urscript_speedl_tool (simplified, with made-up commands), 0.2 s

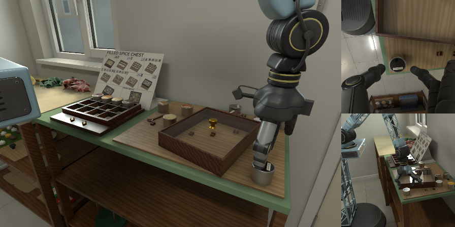R 242 284 416, 1 100 3, 61 -2 79, 66, tips 0 -46 176, 30 123 159, 0 43 178, -30 124 157. Base. Camera 381, 0 40 92, 100 0 0

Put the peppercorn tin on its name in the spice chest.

speedl(in_tool([-0.002, -0.002, 0.008, -0.01, -0.01, 0.02]), a=5)
rq_move(145)
set_thumb([0.000, 0.000, 0.000])
set_index([0.000, 0.000, 0.000])
set_middle([0.000, 0.000, 0.000])
set_ring([0.000, 0.000, 0.000])
set_base([0.000, 0.000, 0.00])
